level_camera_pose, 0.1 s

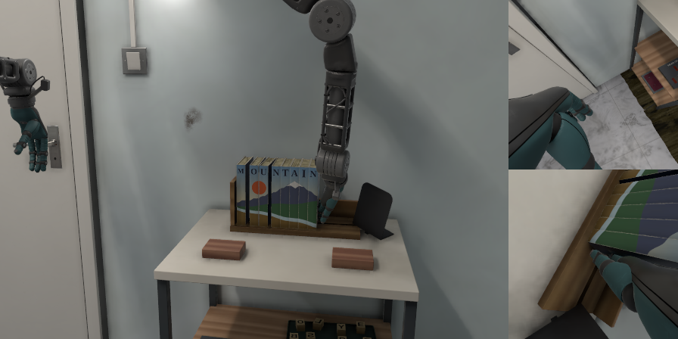R 276 435 1338, 74 60 31, -62 42 66, 29, tips 56 104 75, 27 144 97, 4 152 103, -18 145 98. L -583 261 1242, -1 83 -56, -9 -56 -83, 96, tips 15 12 123, 21 -106 124, 4 -106 125, -13 -107 122. Base. Camera 507, 0 23 97, 100 0 0
R569609584574560531438542566029t500500500i500500500m500500500r500500500 L354565561499583444491444417096t500500500i500500500m500500500r500500500 B500500500

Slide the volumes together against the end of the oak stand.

R564609585572561532436541565030i500500499m500501498
